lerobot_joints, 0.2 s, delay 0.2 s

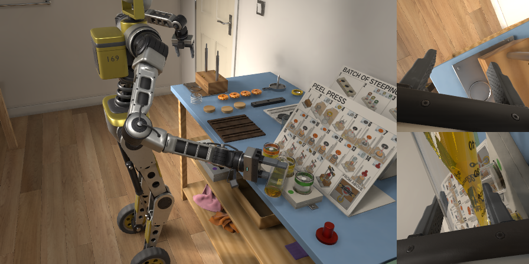R joints -38 42 22 92 -70 -36 -132, 330 -662 87, 70 -72 -1, 15 16 -98, 51. L joints 94 78 -99 128 -117 90 -77, 384 366 170, 26 32 -91, 78 -62 0, 72. Torso joints 470. Base. Camera -234 -1356 716, 33 81 -49, 93 -37 0
{"right_j1.pos": -37.9, "right_j2.pos": 42.3, "right_j3.pos": 21.8, "right_j4.pos": 92.3, "right_j5.pos": -69.6, "right_j6.pos": -35.9, "right_j7.pos": -131.9, "right_grip.pos": 46, "left_j1.pos": 93.7, "left_j2.pos": 77.6, "left_j3.pos": -99.3, "left_j4.pos": 128.1, "left_j5.pos": -116.5, "left_j6.pos": 90.4, "left_j7.pos": -76.8, "left_grip.pos": 66, "t1.pos": 470.1, "forward.pos": 0.0, "left.pos": 0.0, "turn_left.pos": 0.0}

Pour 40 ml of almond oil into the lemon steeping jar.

{"right_j1.pos": -38.0, "right_j2.pos": 43.3, "right_j3.pos": 22.9, "right_j4.pos": 91.0, "right_j5.pos": -69.5, "right_j6.pos": -34.5, "right_j7.pos": -130.3, "right_grip.pos": 36, "left_j1.pos": 93.7, "left_j2.pos": 77.7, "left_j3.pos": -99.3, "left_j4.pos": 128.1, "left_j5.pos": -116.5, "left_j6.pos": 90.4, "left_j7.pos": -76.9, "left_grip.pos": 66, "t1.pos": 470.2, "forward.pos": 0.0, "left.pos": 0.0, "turn_left.pos": 0.0}
